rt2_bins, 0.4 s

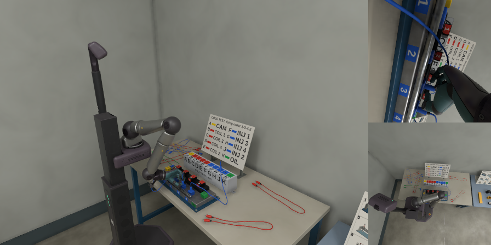R 234 -313 78, 46 -78 -43, 87 49 4, 16, tips 17 25 107, 17 69 108, 6 43 73, -10 41 63, -22 39 58. Base. Camera -485 -1314 903, 56 76 -32, 79 -61 -4

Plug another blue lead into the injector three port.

0 120 144 148 132 128 128 214 128 128 128 128 127 128 128 128 128 128 127 131 128 128 128 128 128 128
